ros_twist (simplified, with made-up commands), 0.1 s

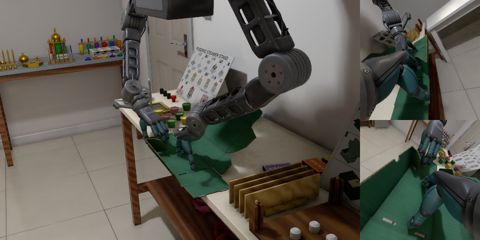R -4 -34 812, 0 1 -100, 5 100 1, 96, tips 15 -16 120, 21 107 122, 3 112 121, -12 112 118. L -68 123 836, 7 -16 -98, -29 94 -18, 69, tips 15 -4 124, 21 -87 125, 4 -89 125, -13 -90 122. Base. Camera -488 -1181 1427, 35 87 -35, 92 -40 -5

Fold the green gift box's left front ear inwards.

right_twist: {linear: {x: 0.000, y: 0.000, z: 0.000}, angular: {x: 0.00, y: 0.00, z: 0.00}}
right_gripper: {position: 0.096}
right_thumb: {thumb_x: -0.006, thumb_y: 0.015, thumb_z: 0.011}
right_index: {index_x: 0.000, index_y: 0.000, index_z: 0.000}
right_middle: {middle_x: 0.000, middle_y: 0.000, middle_z: 0.000}
right_ring: {ring_x: 0.000, ring_y: 0.000, ring_z: 0.000}
left_twist: {linear: {x: -0.045, y: -0.057, z: 0.003}, angular: {x: 0.05, y: 0.05, z: 0.00}}
left_gripper: {position: 0.070}
left_thumb: {thumb_x: 0.000, thumb_y: 0.000, thumb_z: 0.000}
left_index: {index_x: -0.001, index_y: -0.012, index_z: 0.000}
left_middle: {middle_x: 0.000, middle_y: 0.000, middle_z: 0.000}
left_ring: {ring_x: 0.000, ring_y: 0.000, ring_z: 0.000}
cmd_vel: {linear: {x: 0.000, y: 0.000}, angular: {z: 0.00}}
